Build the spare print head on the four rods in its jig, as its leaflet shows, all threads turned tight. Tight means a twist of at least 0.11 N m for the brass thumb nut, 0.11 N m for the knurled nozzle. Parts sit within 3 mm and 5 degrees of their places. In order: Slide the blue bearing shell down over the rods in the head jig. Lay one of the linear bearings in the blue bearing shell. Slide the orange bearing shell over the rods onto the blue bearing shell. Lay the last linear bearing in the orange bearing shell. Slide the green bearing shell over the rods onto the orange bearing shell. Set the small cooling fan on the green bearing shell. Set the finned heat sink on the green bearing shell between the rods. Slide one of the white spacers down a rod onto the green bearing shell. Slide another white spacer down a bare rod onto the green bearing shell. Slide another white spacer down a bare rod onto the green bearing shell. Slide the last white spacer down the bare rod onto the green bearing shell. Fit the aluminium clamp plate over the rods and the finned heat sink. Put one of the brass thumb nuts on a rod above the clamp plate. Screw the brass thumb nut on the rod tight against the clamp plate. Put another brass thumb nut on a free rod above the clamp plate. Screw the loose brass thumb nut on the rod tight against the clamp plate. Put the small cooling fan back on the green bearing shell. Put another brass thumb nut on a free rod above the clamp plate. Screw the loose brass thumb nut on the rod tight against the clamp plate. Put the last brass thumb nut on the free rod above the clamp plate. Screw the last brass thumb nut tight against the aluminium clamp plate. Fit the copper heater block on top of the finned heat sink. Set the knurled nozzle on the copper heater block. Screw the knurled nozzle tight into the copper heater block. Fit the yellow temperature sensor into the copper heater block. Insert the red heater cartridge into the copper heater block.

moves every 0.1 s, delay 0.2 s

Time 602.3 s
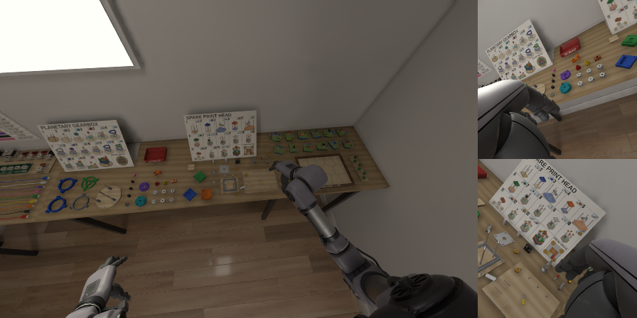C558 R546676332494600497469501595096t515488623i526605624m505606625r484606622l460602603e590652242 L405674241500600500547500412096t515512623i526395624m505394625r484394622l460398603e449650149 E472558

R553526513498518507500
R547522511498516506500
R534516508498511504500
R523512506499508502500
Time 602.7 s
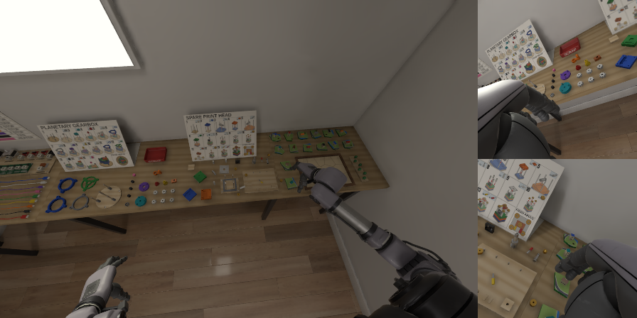C558 R568686338484599496492503600096t515488623i526605624m505606625r484606622l460602603e620635245 L405674241500600500547500412096t515512623i526395624m505394625r484394622l460398603e449650149 E472558

R512507503
hold
R500499500500500500500
hold
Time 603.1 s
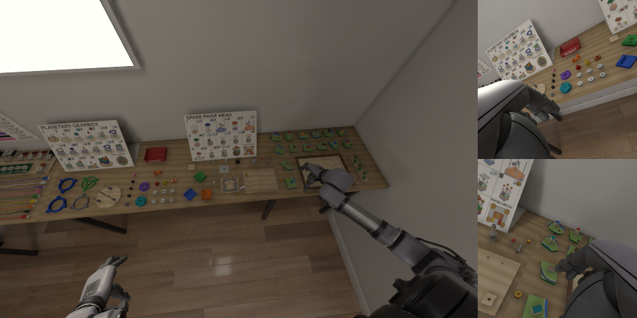C558 R578691340479598496505505600096t515488623i526605624m505606625r484606622l460602603e626629246 L405674241500600500547500412096t515512623i526395624m505394625r484394622l460398603e449650150 E472558

R500500500
R498500501500499500500
R485500503500493500500
R471500505500486500500
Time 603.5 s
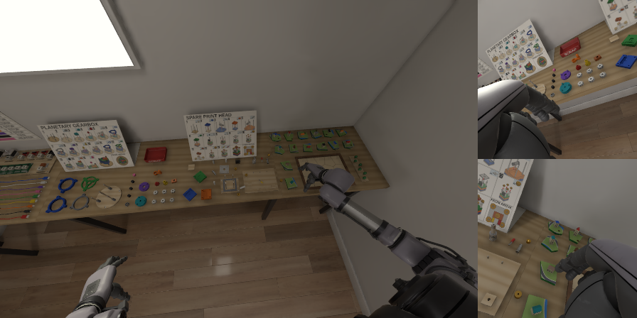C558 R578691340479598496504505600096t515488623i526605624m505606625r484606622l460602603e626628246 L405674241500600500547500412096t515512623i526395624m505394625r484394622l460398603e449650150 E472558

R458500507500480500500
R454500509500478500500
R455500509500479500500
R462500507500481500500
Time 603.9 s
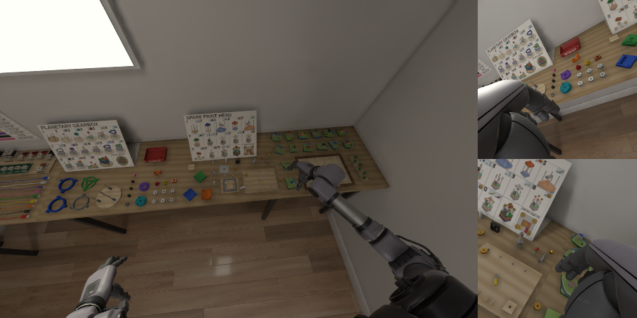C558 R565691343481598491482505598096t515488623i526605624m505606625r484606622l460602603e617636248 L405674241500600500547500412096t515512623i526395624m505394625r484394622l460398603e449650150 E472558

R471500505500485500500
R480499504500490500500
R490500502500495500500
hold
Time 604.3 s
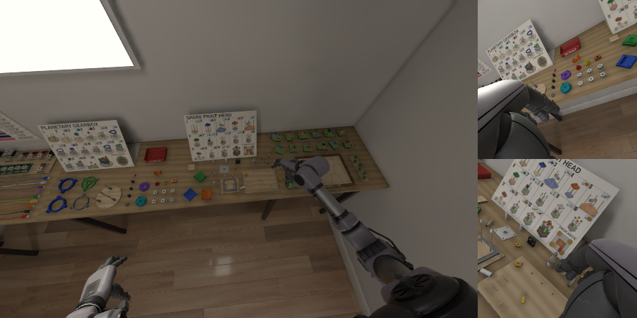C558 R550691345483598487458505591096t515488623i526605624m505606625r484606622l460602603e602645254 L405674241500600500547500412096t515512623i526395624m505394625r484394622l460398603e449650150 E472558

hold
hold
R486499502500493500500
R470499505500485500500
R456499509500479500500
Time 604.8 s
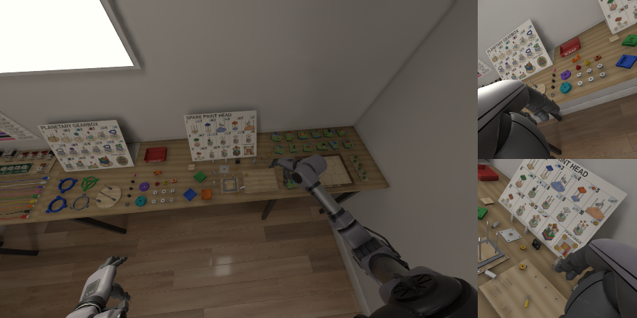C558 R548691346484598486456505589096t515488623i526605624m505606625r484606622l460602603e599646255 L405674241500600500547500412096t515512623i526395624m505394625r484394622l460398603e449650150 E472558

R454500509500477500500
R454499508500478500500
R461499507500481500500
R471499505500485500500
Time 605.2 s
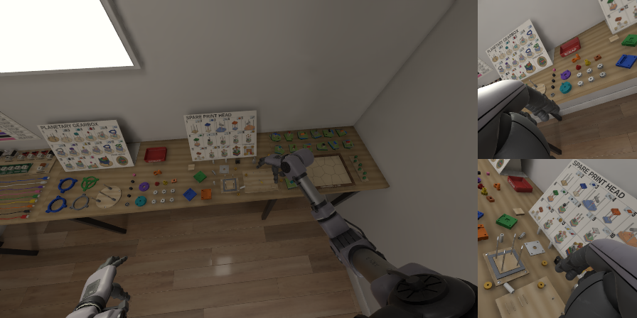C558 R532691348488598482433505574096t515488623i526605624m505606625r484606622l460602603e582649264 L405674241500600500547500412096t515512623i526395624m505394625r484394622l460398603e449650150 E472558

R480499503500490500500
R490500501500495500500
R497500501
hold
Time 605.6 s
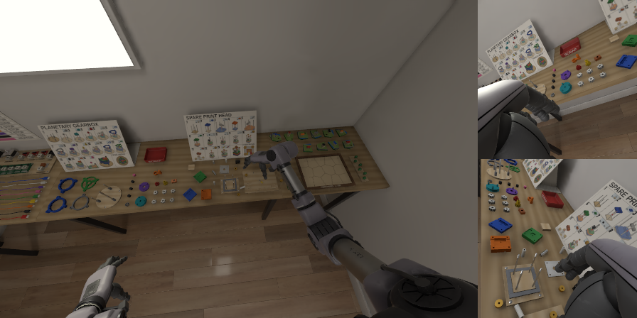C558 R519691350493598480418505556096t515488623i526605624m505606625r484606622l460602603e568648271 L405674241500600500547500412096t515512623i526395624m505394625r484394622l460398603e449650150 E472558

hold
R492511501504506499500t500502501i500499501m500498500r500498500l500499501
R483523503508513497500t500505501i500495501m500495500r500495500l501496502
R475533502510519495500t500508501i499492501m500492500r501492500l501494503
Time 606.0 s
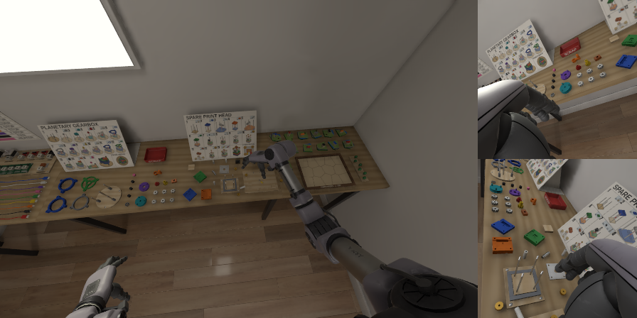C558 R518691351493598480417505555096t515488623i526605624m505606625r484606622l460602603e567647272 L405674241500600500547500412096t515512623i526395624m505394625r484394622l460398603e449650150 E472558

R474534504511521493500t500507501i499492500m500490500r501491500l501493503
R478528503510517494500t500506500i500495498m500495500r500495500l501494503
R485517502507510496500t500505500i500497498m500495500r500495500l501495502
R494508502504505497500t500504500i500501499m500496500r500496500
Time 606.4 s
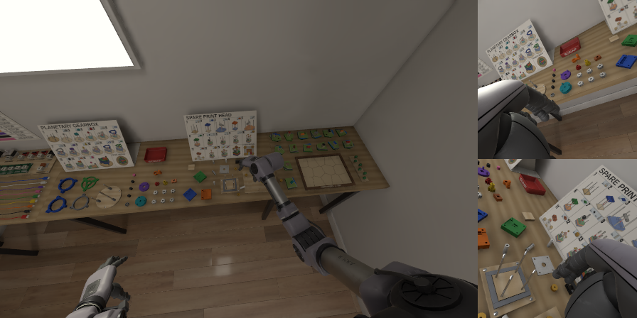C558 R510703353496600494433502574085t515496624i525595627m505598625r485598622l462596606e554651262 L405674241500600500547500412096t515512623i526395624m505394625r484394622l460398603e449650150 E472558

Rt500501500i500499500m500499500
R499500500500500500500t500508500i500495500m500499500
R500500500t500501500i500499500m500499500
Rt500506500i500497500m500497500
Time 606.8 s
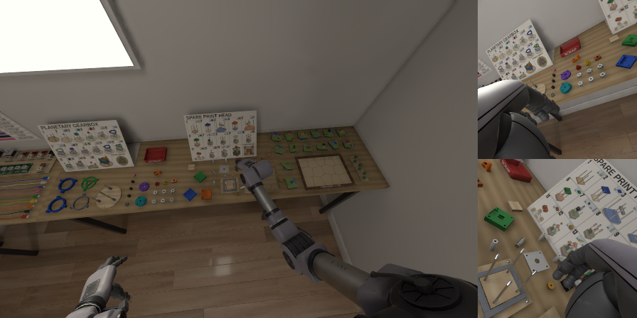C558 R506708354500600500441500580077t515501624i525592625m505593625r485592622l463591608e547651259 L405674241500600500547500412096t515512623i526395624m505394625r484394622l460398603e449650150 E472558

Rt500498500i500502500m500499500 B500501501
B504508506
B510520517
B516533529
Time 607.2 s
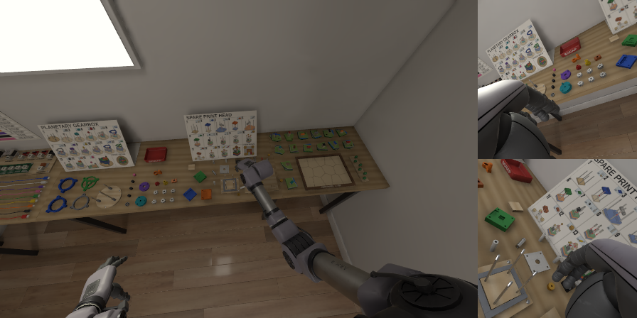C558 R506708354500600500440500580071t515505625i524590625m505591625r485592622l463591608e547651259 L405674241500600500547500412096t515512623i526395624m505394625r484394622l460398603e449650150 E472558

B520544538
B522551543
B523554545
B522550543
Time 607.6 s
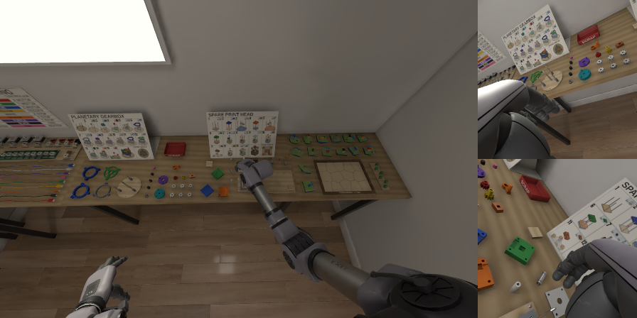C558 R499706354500600500439500579073t515503625i525591625m505591625r485592622l463591608e546650260 L400672239500600500549500413096t515512623i526395624m505394625r484394622l460398603e448648150 E472558

B519541536
B514530526
B508517515
hold
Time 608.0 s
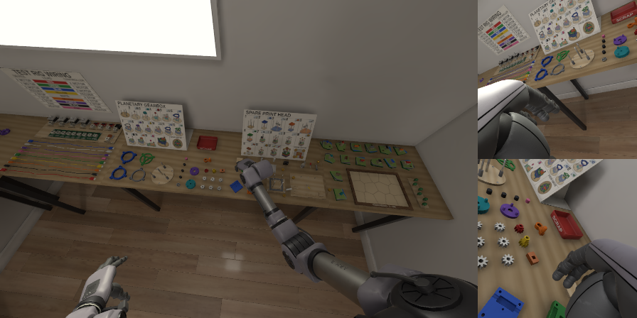C558 R502703354500600500439500579073t515503625i525591625m505591625r485592622l463591608e548647260 L403669240500600500548500412096t515512623i526395624m505394625r484394622l460398603e450646150 E472558

hold
hold
hold
hold
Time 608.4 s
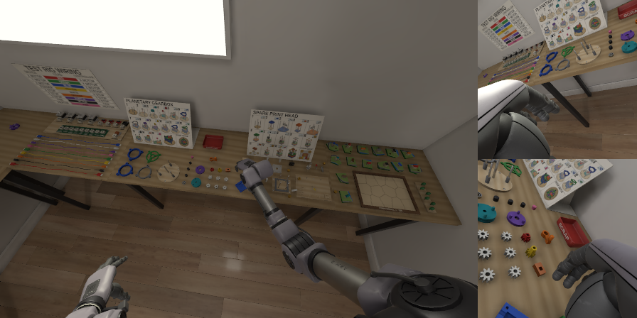C557 R505707353500600500441500581073t515503625i525591625m505591625r485592622l463591608e546650259 L404673241500600500547500412096t515512623i526395624m505394625r484394622l460398603e447649149 E472558

hold
R500513500
R501527500
R501537499
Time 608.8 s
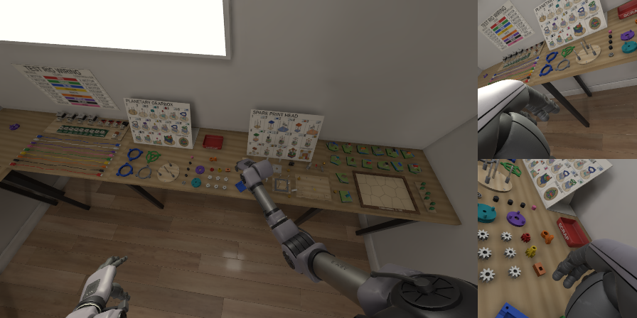C557 R505707353500600500441500580073t515503625i525591625m505591625r485592622l463591608e546650259 L403673241500600500547500412096t515512623i526395624m505394625r484394622l460398603e447649149 E472558

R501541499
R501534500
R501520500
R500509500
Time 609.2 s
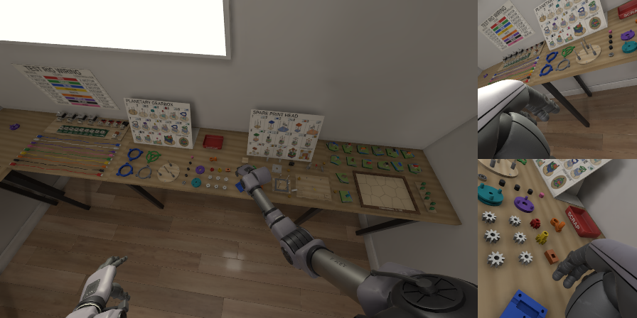C557 R505723353500600499441500580073t515503625i525591625m505591625r485592622l463591608e545649262 L403673241500600500547500412096t515512623i526395624m505394625r484394622l460398603e447649149 E472558

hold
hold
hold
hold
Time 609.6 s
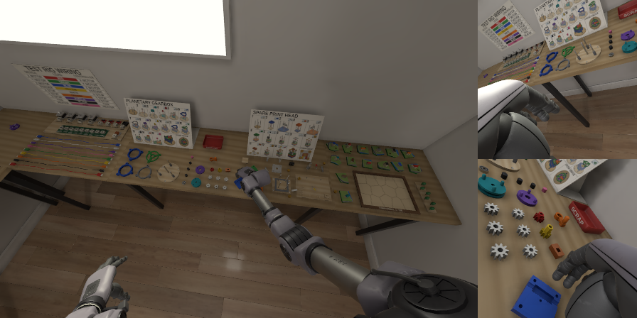C557 R505727353500600500441500580073t515503625i525591625m505591625r485592622l463591608e544648264 L403673241500600500547500412096t515512623i526395624m505394625r484394622l460398603e447649149 E472558

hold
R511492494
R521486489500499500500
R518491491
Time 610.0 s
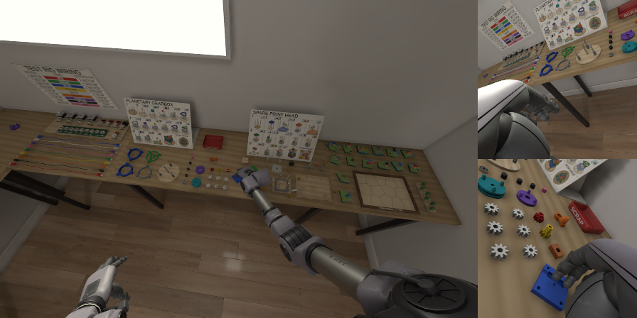C557 R505726353500600500441500580073t515503625i525591625m505591625r485592622l463591608e544648264 L403673241500600500547500412096t515512623i526395624m505394625r484394622l460398603e447649149 E472558

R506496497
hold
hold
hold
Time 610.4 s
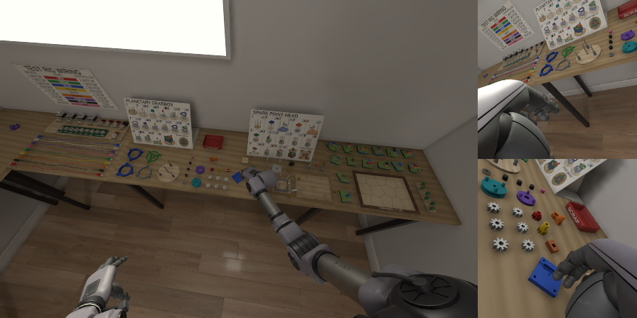C557 R511723350500600500440500580073t515503625i525591625m505591625r485592622l463591608e550651258 L403673241500600500547500412096t515512623i526395624m505394625r484394622l460398603e447649149 E472558

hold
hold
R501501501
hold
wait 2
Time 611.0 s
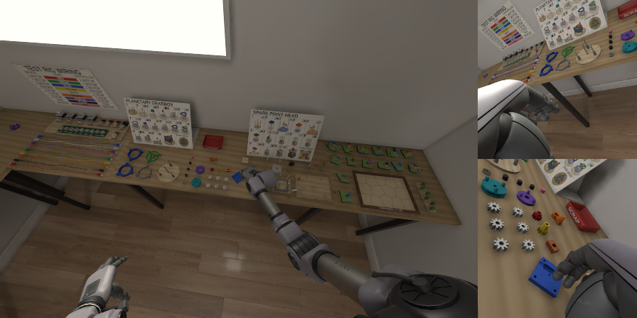C557 R511723350500600500440500580073t515503625i525591625m505591625r485592622l463591608e550651258 L403673241500600500547500412096t515512623i526395624m505394625r484394622l460398603e447649149 E472558

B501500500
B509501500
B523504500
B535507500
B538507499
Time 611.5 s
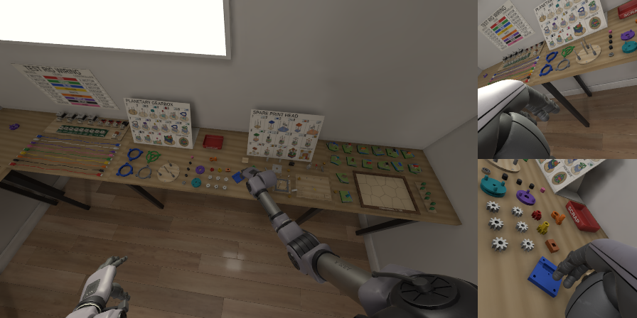C558 R509725348500600500441500581073t515503625i525591625m505591625r485592622l463591608e546652256 L399674241500600500545500411096t515512623i526395624m505394625r484394622l460398603e441650149 E472558

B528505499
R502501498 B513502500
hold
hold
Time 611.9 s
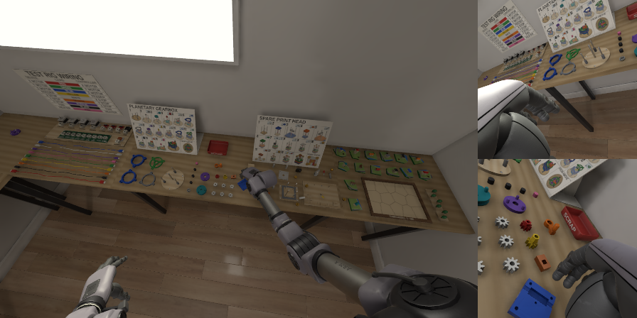C558 R509723349500600500440500580073t515503625i525591625m505591625r485592622l463591608e549652257 L402673240500600500547500412096t515512623i526395624m505394625r484394622l460398603e446649148 E472558

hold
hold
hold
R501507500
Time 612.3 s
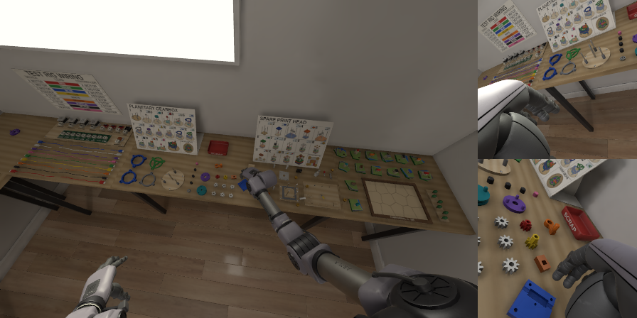C558 R512721351500600500440500580073t515503625i525591625m505591625r485592622l463591608e552649259 L405671242500600500547500412096t515512623i526395624m505394625r484394622l460398603e449647150 E472558

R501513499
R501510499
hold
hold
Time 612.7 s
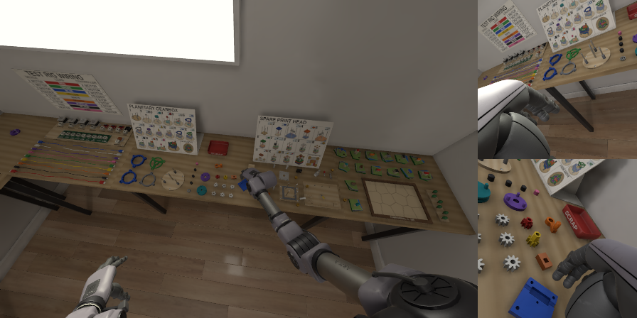C558 R513724351500600500440500580073t515503625i525591625m505591625r485592622l463591608e551649260 L405671242500600500547500412096t515512623i526395624m505394625r484394622l460398603e449647150 E472558

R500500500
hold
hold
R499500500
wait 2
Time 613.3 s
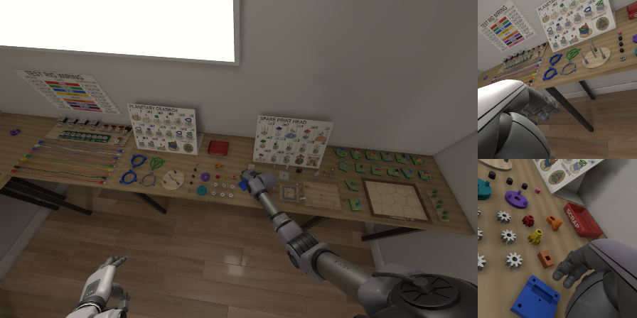C558 R513725351500600500440500580073t515503625i525591625m505591625r485592622l463591608e551649260 L405671242500600500547500412096t515512623i526395624m505394625r484394622l460398603e449647150 E472558

hold
R496500510
R493500518
R494498516
hold
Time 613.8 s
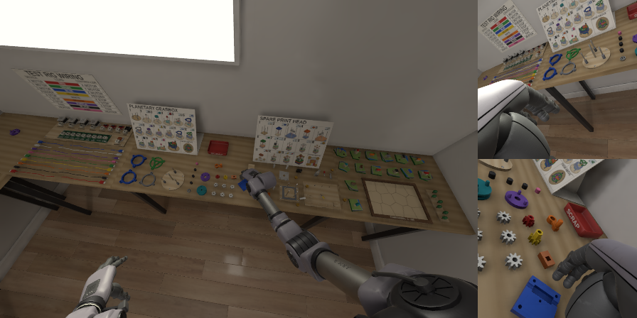C558 R512725352500600500439500580073t515503625i525591625m505591625r485592622l463591608e550648262 L405671242500600500547500412096t515512623i526395624m505394625r484394622l460398603e449647150 E472558

hold
hold
R495521497
R491538493
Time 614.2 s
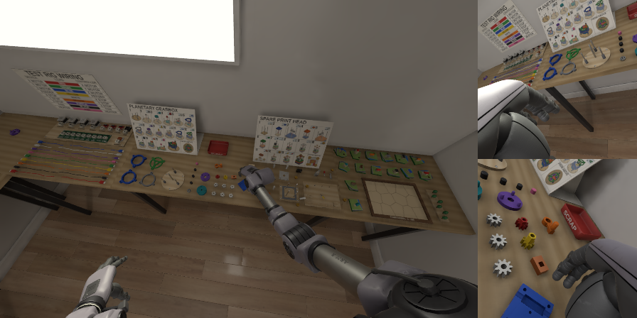C558 R510724356500600500440500580073t515503625i525591625m505591625r485592622l463591608e548646266 L405671242500600500547500412096t515512623i526395624m505394625r484394622l460398603e449647150 E472558

R493528494
hold
hold
hold
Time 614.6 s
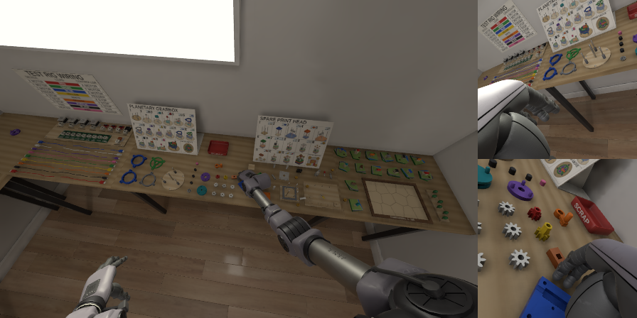C558 R508735354500600500440500580073t515503625i525591625m505591625r485592622l463591608e544643271 L405671242500600500547500412096t515512623i526395624m505394625r484394622l460398603e449647150 E472558

Rt500501500i500498500m500498500r500498500l501495501
Rt500504500i500495500m500495500r500495500l502492501
Rt500508500i499492500m500491500r501492500
Rt500510500i499490500m500489500r501490500l501495500
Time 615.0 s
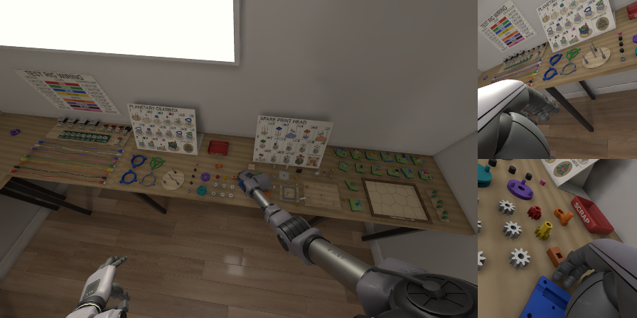C558 R508735354500600500440500580072t515503625i524590625m505591625r485591622l463587609e544643271 L405671242500600500547500412096t515512623i526395624m505394625r484394622l460398603e449647150 E472558

Rt500501500i500499500m500499500r501494500l500498500
Rt500506500i500496500m500499500r501494500l501496500
Rt500513499i500494500m500498500
Rt501518498i499491499m500495499r500498500
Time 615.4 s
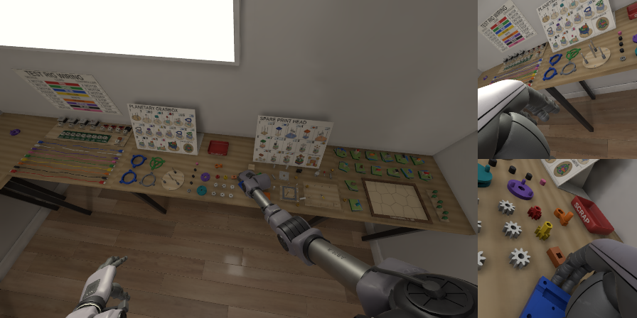C558 R508735354500600500440500580057t515510625i524582625m505582625r486581622l465581609e544643271 L405671242500600500547500412096t515512623i526395624m505394625r484394622l460398603e449647150 E472558

Rr500497499
Rt500517498i499489499m500495500l501497500
Rm500495500
Rr500497500
hold
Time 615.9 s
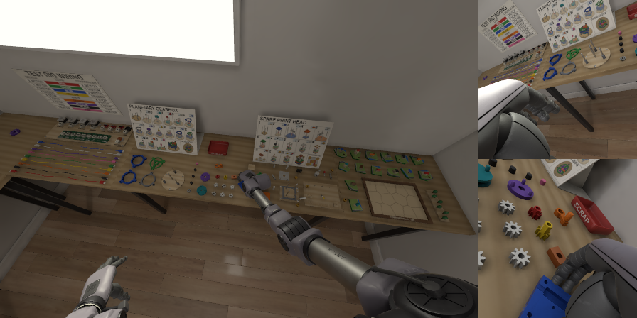C558 R508735354500600500440500580053t516513625i524581625m505581625r486580621l466577609e544643271 L405671242500600500547500412096t515512623i526395624m505394625r484394622l460398603e449647150 E472558

R501498500
R509487498500503500500
R520473496500507500500
R536468492500512500500t502518497
